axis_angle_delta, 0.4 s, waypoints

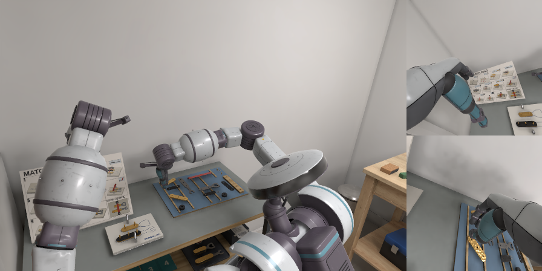R 799 -11 98, -4 -8 -100, 81 -59 2, 12, tips 21 42 153, 34 74 154, 9 74 154. L 659 397 449, 24 -8 -97, -97 -4 -24, 119, tips 22 14 152, 30 -130 154, 6 -130 154. Base. Camera -163 690 884, 64 -65 -40, -70 -71 3

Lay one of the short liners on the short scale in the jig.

right position: 3.4 -7.3 -2.5; rotation: -0.70 0.09 -0.71 2.5; gripper: 1.3; thumb: 0.0 0.0 0.0; index: 0.0 0.0 0.0; middle: 0.0 0.0 0.0
left position: 0.0 0.0 0.0
base: 0.0 0.0 0.0
